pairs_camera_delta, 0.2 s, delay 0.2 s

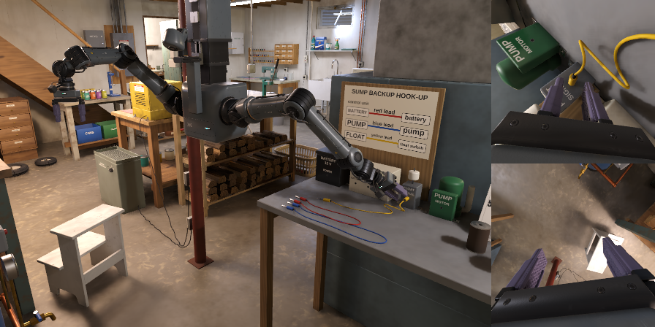R -753 -192 1548, 1 97 25, -100 2 -2, 94. L 626 127 1459, 82 51 28, -53 44 73, 33. Base. Camera 653, -1 -95 -31

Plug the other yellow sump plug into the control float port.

R: position x=+0 y=+0 z=+0 | L: position x=-44 y=-19 z=-4 rotation rx=-0.6 ry=-10.3 rz=+0.8 | base forward=+0 left=+0 turn_left=+0.0
